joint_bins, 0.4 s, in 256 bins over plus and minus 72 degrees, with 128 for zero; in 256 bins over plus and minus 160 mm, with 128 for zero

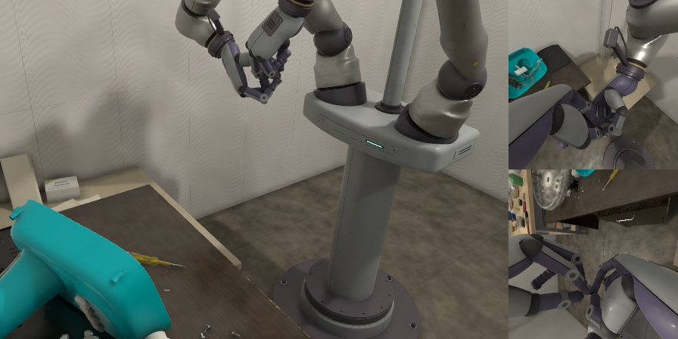R joints -14 45 74 39 76 34, 461 38 1000, -68 74 -4, 40 33 -85, 0, tips 18 42 113, 24 57 114, 5 32 81, -11 28 72. L joints -25 34 74 0 68 16, 491 38 1033, -54 -22 -81, -83 32 46, 1, tips 17 -42 137, 23 -59 138, 5 -60 138, -11 -28 77. Camera 1171 747 1340, -58 -65 -49, -76 65 5

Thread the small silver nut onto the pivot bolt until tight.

128 128 128 128 128 128 0 128 128 128 128 128 128 128 128 128 128 128 128 145 143 101 176 158 36 0 127 127 128 128 128 128 128 128 128 128 128 126
